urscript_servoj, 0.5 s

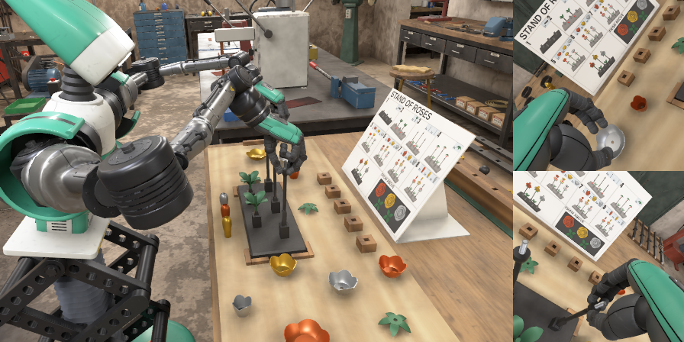R joints 119 50 -90 120 72 -83 71, 501 -107 213, 0 0 -100, 100 2 0, 5, tips 15 38 124, 24 58 126, 6 58 125, -10 42 56, -22 42 51. L joints 109 79 -89 107 91 -61 4, 540 319 164, 0 0 -100, -91 41 0, 25, tips 15 -27 124, 24 -67 125, 6 -67 125, -10 -40 66, -22 -39 59. Torso joints 188. Base. Camera 360 -895 598, 9 89 -44, 99 -12 -4
servoj([2.0823, 0.8667, -1.5709, 2.1005, 1.2652, -1.4522, 1.2387]) # right
rq_move(241) # right
set_thumb([0.015, 0.038, 0.124]) # right
set_index([0.024, 0.058, 0.126]) # right
set_middle([0.006, 0.058, 0.125]) # right
set_ring([-0.010, 0.042, 0.056]) # right
set_little([-0.022, 0.042, 0.051]) # right
servoj([1.8937, 1.3794, -1.5455, 1.8632, 1.5923, -1.0585, 0.0749]) # left
rq_move(189) # left
set_thumb([0.015, -0.027, 0.124]) # left
set_index([0.024, -0.067, 0.125]) # left
set_middle([0.006, -0.067, 0.125]) # left
set_ring([-0.010, -0.040, 0.066]) # left
set_little([-0.022, -0.039, 0.059]) # left
set_torso([0.188])
set_base([0.000, 0.000, 0.0000])

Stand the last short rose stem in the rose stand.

servoj([2.0561, 0.8772, -1.5854, 2.1285, 1.2300, -1.4380, 1.2622]) # right
rq_move(255) # right
set_thumb([0.016, 0.052, 0.119]) # right
set_index([0.022, 0.049, 0.122]) # right
set_middle([0.005, 0.051, 0.122]) # right
set_ring([-0.010, 0.043, 0.056]) # right
set_little([-0.021, 0.041, 0.052]) # right
servoj([1.8941, 1.3803, -1.5452, 1.8641, 1.5923, -1.0588, 0.0750]) # left
rq_move(190) # left
set_little([-0.021, -0.039, 0.059]) # left
